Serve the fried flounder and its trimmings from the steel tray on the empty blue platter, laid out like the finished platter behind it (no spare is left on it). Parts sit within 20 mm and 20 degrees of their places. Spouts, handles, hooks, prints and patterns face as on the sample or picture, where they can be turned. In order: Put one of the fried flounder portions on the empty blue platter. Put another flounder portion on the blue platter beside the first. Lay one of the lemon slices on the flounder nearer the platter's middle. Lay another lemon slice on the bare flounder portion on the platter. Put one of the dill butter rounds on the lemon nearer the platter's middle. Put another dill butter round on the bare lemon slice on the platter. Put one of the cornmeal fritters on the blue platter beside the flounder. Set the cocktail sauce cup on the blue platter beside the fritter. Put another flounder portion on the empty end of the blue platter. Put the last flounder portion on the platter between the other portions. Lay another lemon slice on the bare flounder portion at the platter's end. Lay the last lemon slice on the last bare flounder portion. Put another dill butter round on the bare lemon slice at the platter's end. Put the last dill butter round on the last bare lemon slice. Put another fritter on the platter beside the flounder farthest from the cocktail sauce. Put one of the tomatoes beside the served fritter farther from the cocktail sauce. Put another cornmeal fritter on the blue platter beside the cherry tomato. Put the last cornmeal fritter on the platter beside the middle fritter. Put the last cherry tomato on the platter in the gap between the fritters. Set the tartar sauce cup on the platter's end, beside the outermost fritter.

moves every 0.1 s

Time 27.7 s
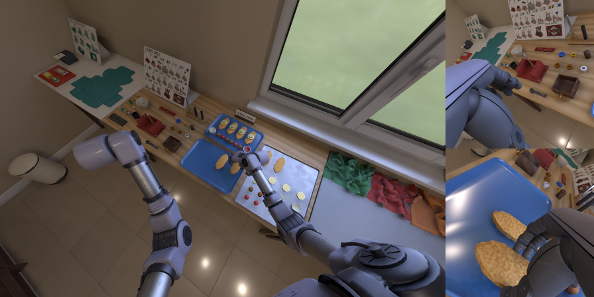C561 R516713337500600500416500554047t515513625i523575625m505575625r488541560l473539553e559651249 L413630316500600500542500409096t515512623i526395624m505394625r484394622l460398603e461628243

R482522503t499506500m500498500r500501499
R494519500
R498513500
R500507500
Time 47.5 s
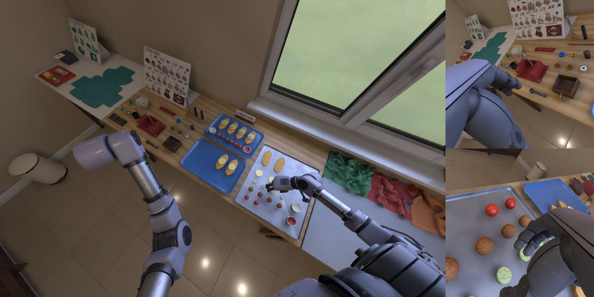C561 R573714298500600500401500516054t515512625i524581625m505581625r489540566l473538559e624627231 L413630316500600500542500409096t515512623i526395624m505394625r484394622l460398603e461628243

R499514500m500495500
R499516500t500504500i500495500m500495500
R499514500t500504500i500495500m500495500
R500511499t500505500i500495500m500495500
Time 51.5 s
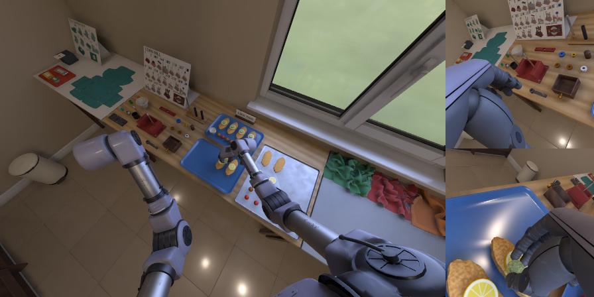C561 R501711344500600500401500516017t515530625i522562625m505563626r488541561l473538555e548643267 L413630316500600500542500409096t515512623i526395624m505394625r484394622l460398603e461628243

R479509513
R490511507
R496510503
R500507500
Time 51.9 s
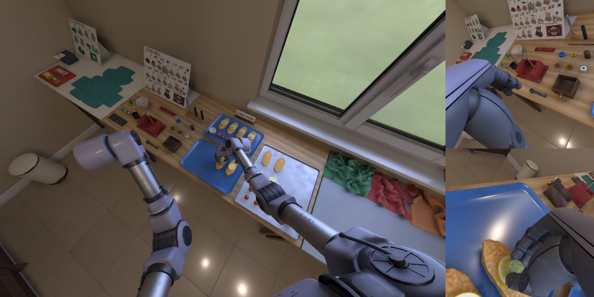C561 R497716347500600500401500516017t515530625i522562625m505563626r488541561l473538555e542638274 L413630316500600500542500409096t515512623i526395624m505394625r484394622l460398603e461628243

hold
hold
hold
Rt500503499i500499499m500498499
R500501500t500501500i500499500m500499500
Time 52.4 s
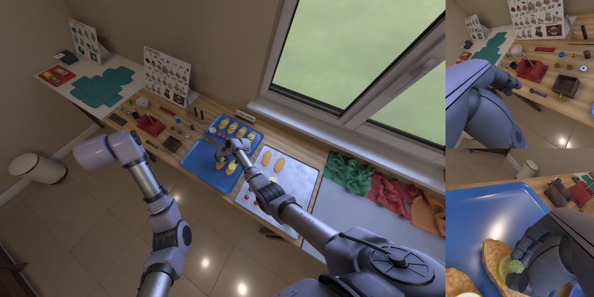C561 R497716347500600500401500516018t515530625i522563625m505563626r488541561l473538555e542638274 L413630316500600500542500409096t515512623i526395624m505394625r484394622l460398603e461628243

Rt500499500i500501500m500501500
hold
Rt500499500i500502500m500501500
Rt500499500i500502500m500502500
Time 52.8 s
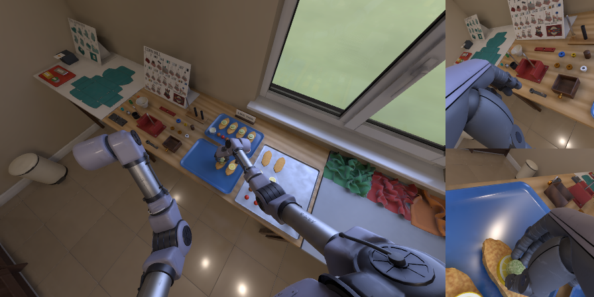C561 R497716347500600500401500516021t515528625i522564625m505565626r488541561l473538555e542638274 L413630316500600500542500409096t515512623i526395624m505394625r484394622l460398603e461628243

Rt500495500i500505500m500505500
R500499500t500493499i501508500m500508499r500499503l500499502
R501493499t500491499i501510500m500509499r500499504l500499503
R505486497t500492500i501508500m500508500r500499504
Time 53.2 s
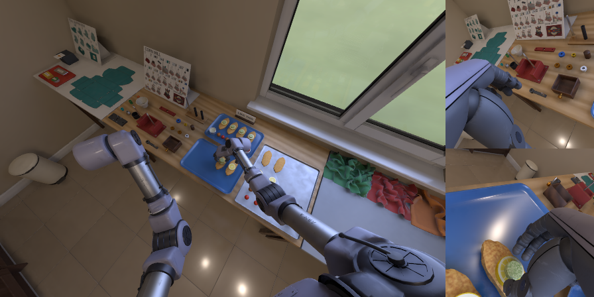C561 R497714347500600500401500516038t515520624i523573625m505573625r489540564l473538558e542639273 L413630316500600500542500409096t515512623i526395624m505394625r484394622l460398603e461628243

R517483490m500505500l500500502
R530484481i500502500
R539490474r500500501
R544496472
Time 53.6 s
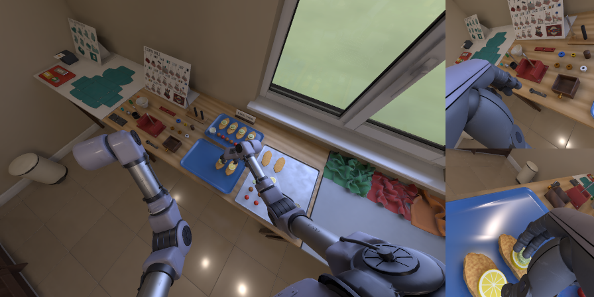C561 R508708340500600501401500516045t515516625i523576625m505577625r489540565l473538559e553647262 L413630316500600500542500409096t515512623i526395624m505394625r484394622l460398603e461628243

R545499472
R547500471
R546501471
R546501471
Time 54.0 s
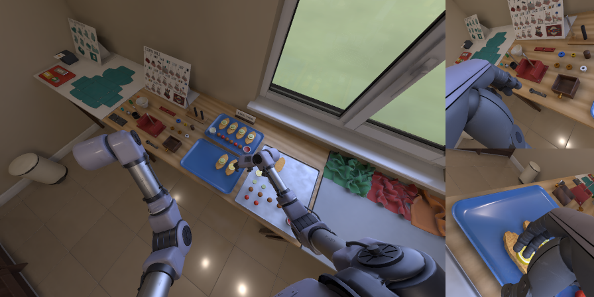C561 R530708326500600501401500516045t515516625i523577625m505577625r489540566l473538559e574650249 L413630316500600500542500409096t515512623i526395624m505394625r484394622l460398603e461628243

R545500471
R546500471
R546501471
R545501472
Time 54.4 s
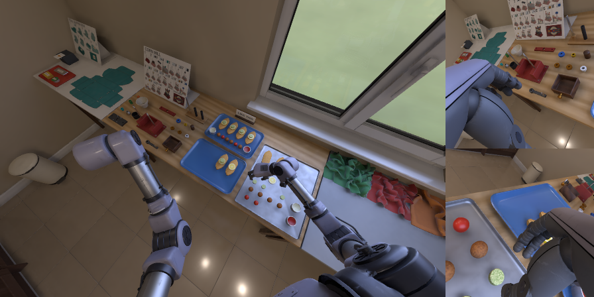C561 R550708313500600501401500516046t515516625i523577625m505577625r489540566l473538559e598645239 L413630316500600500542500409096t515512623i526395624m505394625r484394622l460398603e461628243

R545501472
R545502472
R546504471
R544506472
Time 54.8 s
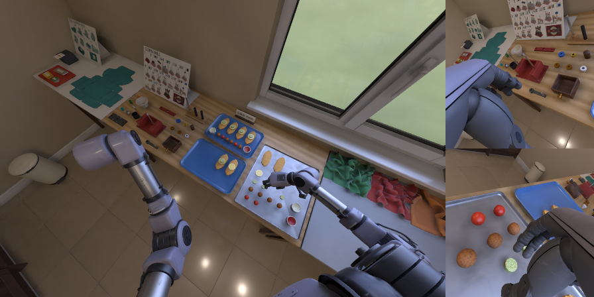C561 R567709302500600500401500516046t515516625i523577625m505577625r489540566l473538559e622628233 L413630316500600500542500409096t515512623i526395624m505394625r484394622l460398603e461628243

R541509474
R538510477
R528508483
R518506489
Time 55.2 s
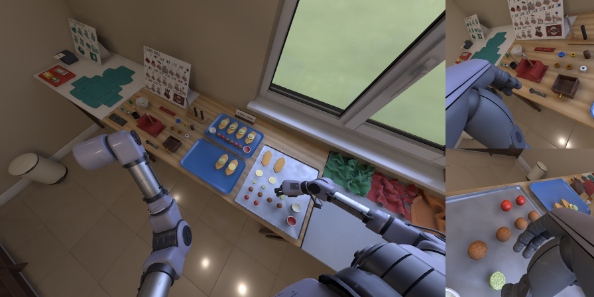C561 R584713291500600500401500516046t515516625i523577625m505577625r489540566l473538559e634614233 L413630316500600500542500409096t515512623i526395624m505394625r484394622l460398603e461628243

R508503494
R503501498
hold
hold
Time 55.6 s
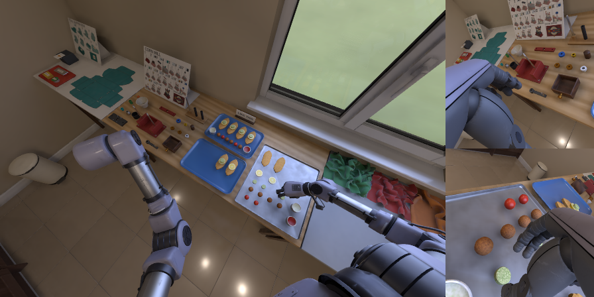C561 R586713291500600500401500516046t515516625i523577625m505577625r489540566l473538559e635612233 L413630316500600500542500409096t515512623i526395624m505394625r484394622l460398603e461628243

R500505500t500503500i500498500m500498500
R500510500t500506500i500495500m500495500
R499514500t500506500
R499515500t500506500i500495500m500495500
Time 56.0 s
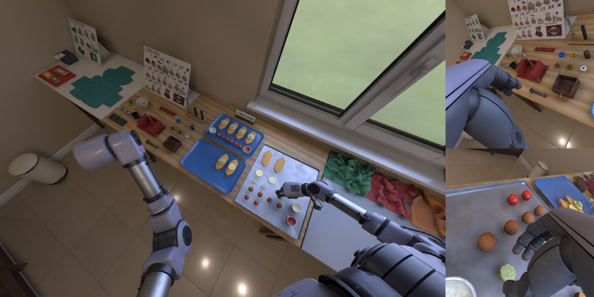C561 R585718291500600500401500516036t515522625i523572625m505572625r489540566l473538559e632617231 L413630316500600500542500409096t515512623i526395624m505394625r484394622l460398603e461628243

R500514500t500505500i500495500m500495500
R500512500t500505500i500495500m500495500
R500508500t500505500i500495500m500495500
R500504500t500505500i500495500m500495500
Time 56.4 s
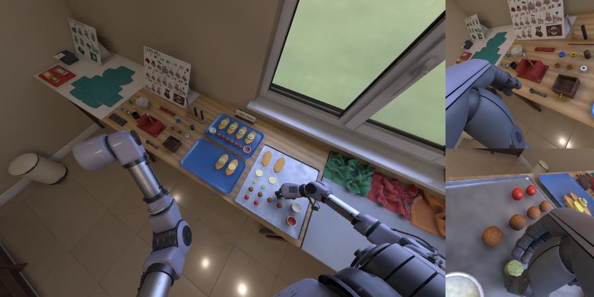C561 R585722291500600500401500516023t515528625i522566625m505566625r489540566l473538559e628622230 L413630316500600500542500409096t515512623i526395624m505394625r484394622l460398603e461628243

Rt500505500i500495500m500495500
Rt500505500i500495500m500495500
Rt500502499i500499500m500499500
Rt501506498i500498499m500499499r500500498l500500499
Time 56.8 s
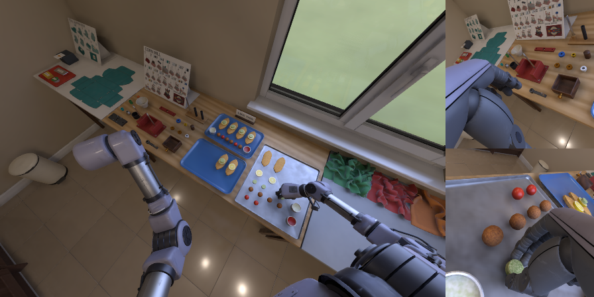C561 R585722291500600500401500516019t515529625i522563626m505564626r489540566l473538559e627623230 L413630316500600500542500409096t515512623i526395624m505394625r484394622l460398603e461628243

Rr500500497l500500498
Rt501507499i500496499m500496499l500500497
Rt500506499r500500497
hold
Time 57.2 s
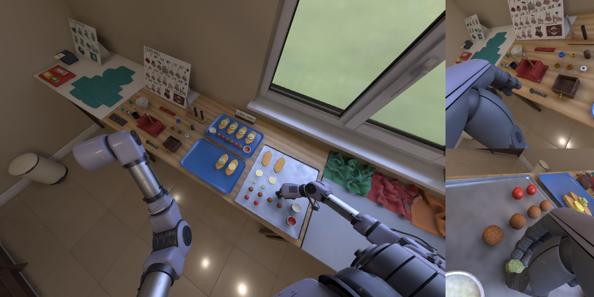C561 R585722291500600500401500516018t515530625i522563625m505563626r489540562l473538556e627623230 L413630316500600500542500409096t515512623i526395624m505394625r484394622l460398603e461628243

hold
R500492500m500497499r500501499l500501499
R498483501
R488475508
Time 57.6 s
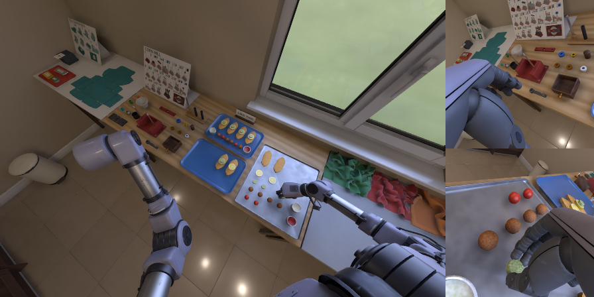C561 R585717291500600500401500516018t515530625i522563625m505563626r489541561l473539555e630619230 L413630316500600500542500409096t515512623i526395624m505394625r484394622l460398603e461628243

R474473516
R463480523
R456489528
R452496530
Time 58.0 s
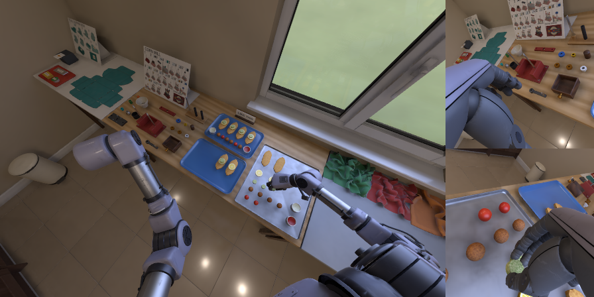C561 R568710302500600500401500516018t515530625i522563625m505563626r489541561l473539555e624626233 L413630316500600500542500409096t515512623i526395624m505394625r484394622l460398603e461628243

R452499530
R452500530
R453499530
R452499530
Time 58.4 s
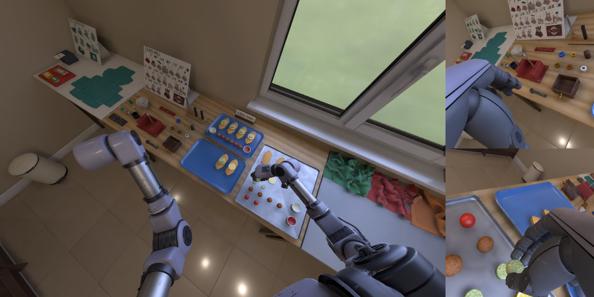C561 R547710315500600500401500516018t515530625i522563625m505563626r489541561l473539555e600644238 L413630316500600500542500409096t515512623i526395624m505394625r484394622l460398603e461628243

R453500530
R452500530
R453500530
R454502529
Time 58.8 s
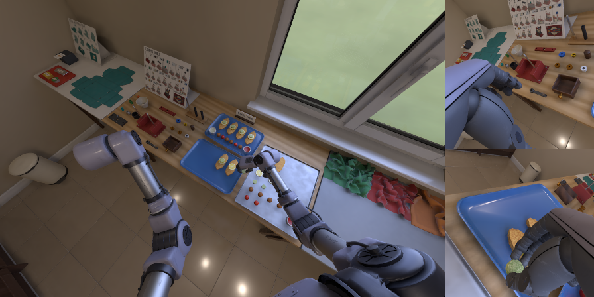C561 R530710326500600500401500516017t515530625i522563625m505563626r489541561l473539555e575650249 L413630316500600500542500409096t515512623i526395624m505394625r484394622l460398603e461628243

R456504528
R465506522
R477508514
R488511507
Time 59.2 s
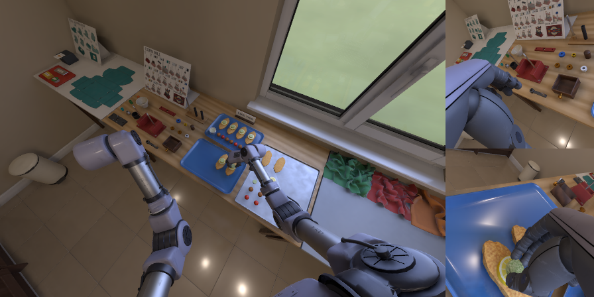C561 R513713336500600500401500516017t515530625i522563625m505563626r489541561l473539555e558648259 L413630316500600500542500409096t515512623i526395624m505394625r484394622l460398603e461628243

R495511503
R500507501
hold
hold
hold
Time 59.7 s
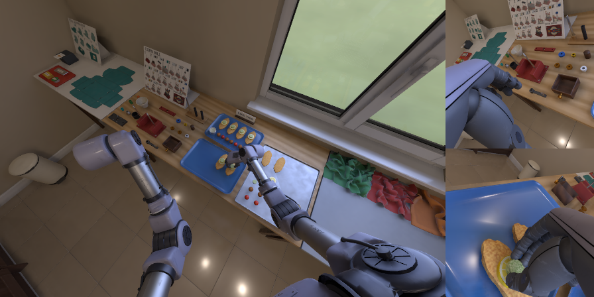C561 R513716337500600500401500516017t515530625i522563625m505563626r489541561l473539555e556648260 L413630316500600500542500409096t515512623i526395624m505394625r484394622l460398603e461628243

Rt501504499i500498500
R500501500t500502500i500499500m500499500
Rt500499500i500501500m500501500
hold
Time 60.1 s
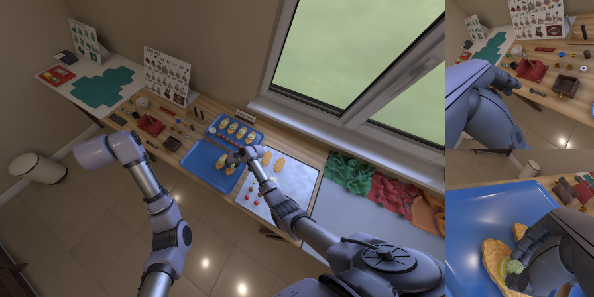C561 R513716337500600500401500516020t515529625i522564626m505564626r489541561l473539555e556648260 L413630316500600500542500409096t515512623i526395624m505394625r484394622l460398603e461628243

Rt500499500i500501500m500501500
Ri500501500m500501500
Rt500497500i500503500m500503500
R500499500t500494500i501506500m500506500r500500502l500500501
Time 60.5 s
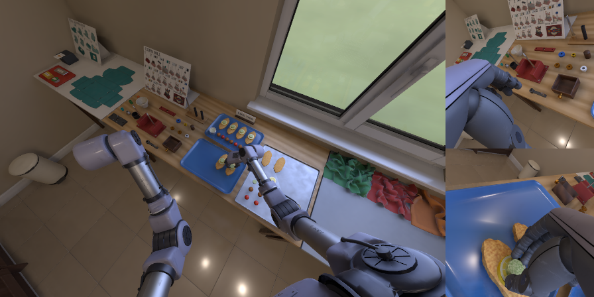C561 R513716337500600500401500516024t515527625i522566626m505566626r489541561l473539555e556648260 L413630316500600500542500409096t515512623i526395624m505394625r484394622l460398603e461628243

R502492499t500492500i501509500m500509500r500499503l500499503
R505485496t500491500i501510500m500509500r500499504l500499503
R517482485500498500500t500494499l500499503
R529484474500496500500r500500502
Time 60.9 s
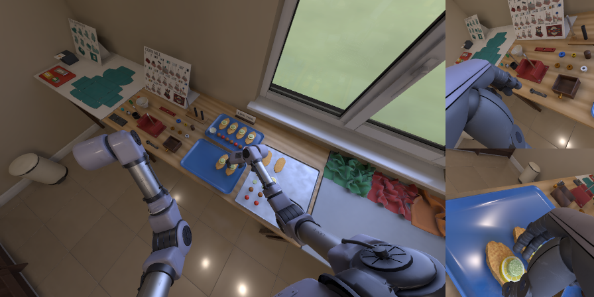C561 R516711334500600501401500515042t515519625i523576626m505575626r489540565l473538558e561649256 L413630316500600500542500409096t515512623i526395624m505394625r484394622l460398603e461628243

R538491466499494500500
R541496464499493500500
R544499462499492501500
R544500461499492501500m500500499
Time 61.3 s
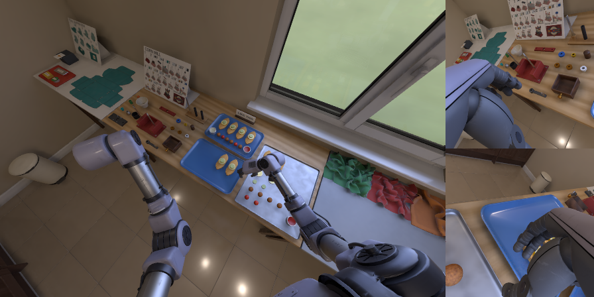C561 R536708317500600500400500503044t515517624i523577626m505576626r489540566l473537559e581650244 L413630316500600500542500409096t515512623i526395624m505394625r484394622l460398603e461628243

R543501462500492500500
R542501463500492500500i500499500
R543501462499492500500
R543502463499493500500
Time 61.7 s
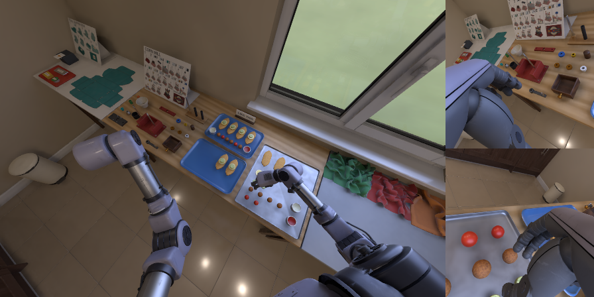C561 R554708300500600500400500492044t515517624i523576626m505576625r489540566l473537559e605642234 L413630316500600500542500409096t515512623i526395624m505394625r484394622l460398603e461628243

R543504462499493500500
R542506462500492500500
R539508466500493500500
R536510469499494500500
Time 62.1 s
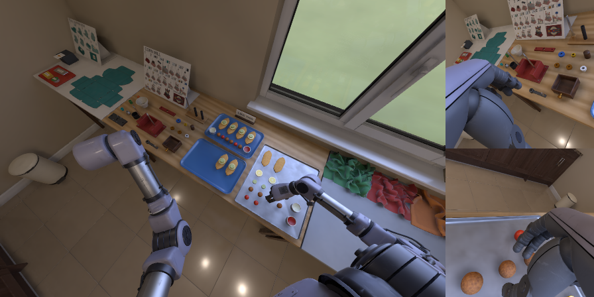C561 R572711285500600500402501481044t515517624i523576626m505576625r489540566l473537559e625625229 L413630316500600500542500409096t515512623i526395624m505394625r484394622l460398603e461628243

R527509477499495500500
R518507484500496500500
R508503492
hold
